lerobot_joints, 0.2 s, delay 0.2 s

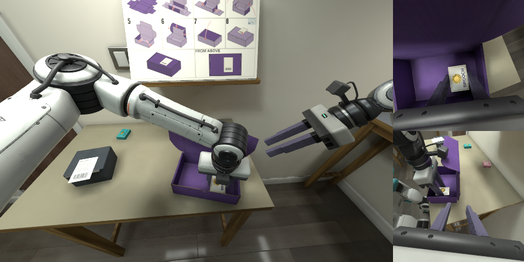R joints 55 50 -33 98 102 -92 -37, 475 -178 147, 5 66 -75, 98 -17 -9, 45. L joints 103 7 -108 106 86 -72 98, 400 -27 21, 21 -1 -98, -3 -100 0, 51. Torso joints 340. Base. Camera 153 13 458, 75 12 -65, 15 -99 0
{"right_j1.pos": 54.8, "right_j2.pos": 50.1, "right_j3.pos": -33.0, "right_j4.pos": 98.3, "right_j5.pos": 102.5, "right_j6.pos": -91.8, "right_j7.pos": -37.4, "right_grip.pos": 35, "left_j1.pos": 103.1, "left_j2.pos": 6.9, "left_j3.pos": -108.0, "left_j4.pos": 105.6, "left_j5.pos": 86.2, "left_j6.pos": -72.1, "left_j7.pos": 97.6, "left_grip.pos": 40, "t1.pos": 339.8, "forward.pos": 0.0, "left.pos": 0.0, "turn_left.pos": 0.0}

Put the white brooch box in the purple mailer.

{"right_j1.pos": 54.8, "right_j2.pos": 50.1, "right_j3.pos": -33.0, "right_j4.pos": 98.3, "right_j5.pos": 102.5, "right_j6.pos": -91.8, "right_j7.pos": -37.4, "right_grip.pos": 35, "left_j1.pos": 103.0, "left_j2.pos": 6.8, "left_j3.pos": -108.2, "left_j4.pos": 105.7, "left_j5.pos": 86.0, "left_j6.pos": -72.0, "left_j7.pos": 97.8, "left_grip.pos": 53, "t1.pos": 339.7, "forward.pos": 0.1, "left.pos": 0.0, "turn_left.pos": 0.0}
